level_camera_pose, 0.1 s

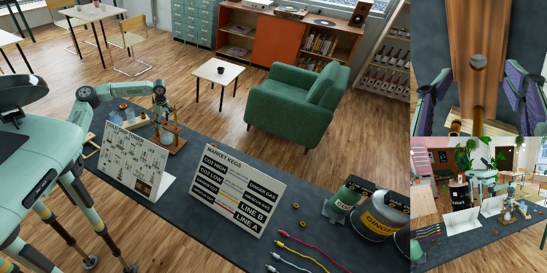R -211 903 1049, 0 100 0, -52 0 -85, 72. Base. Camera 1073, 3 69 72, 100 -5 0
R447726512500600500448500415072 B500500500

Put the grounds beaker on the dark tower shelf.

R447724512500600500448500415072
